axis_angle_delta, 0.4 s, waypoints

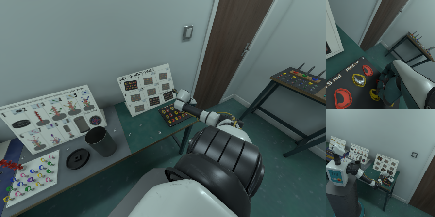R 301 -657 12, 1 -1 -100, -14 -99 1, 0, tips 17 37 106, 19 54 108, 6 44 65, -10 42 58, -22 41 53. Base. Head -48 47. Camera 46 -66 664, 45 -51 -74, -75 -66 0

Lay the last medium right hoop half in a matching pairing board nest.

position: 0.0 -0.1 -0.1; gripper: 0.5; thumb: 0.0 -0.4 0.0; index: -0.1 0.9 0.0; middle: 0.0 0.0 0.7; ring: 0.0 -0.3 0.5; little: 0.0 -0.1 0.4
base: 0.0 0.0 0.0
